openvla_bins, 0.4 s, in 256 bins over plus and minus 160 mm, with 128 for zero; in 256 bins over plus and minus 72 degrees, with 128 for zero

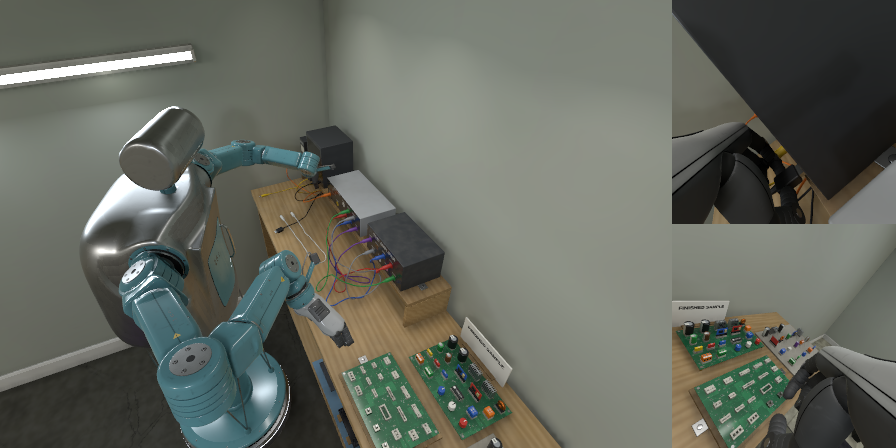R 2 264 825, 19 67 72, 68 44 -59, 11, tips 17 28 106, 18 66 108, 7 43 74. L -90 -167 1502, 16 66 73, 33 66 -67, 6, tips 18 -32 106, 18 -61 108, 7 -45 63. Base. Camera 1743, -4 -78 -62

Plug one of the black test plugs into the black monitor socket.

128 128 128 128 128 128 31 128 128 128 128 128 128 128 128 128 129 128 127 128 128 128 0 129 121 123 129 135 123 128 128 128 128 128 128
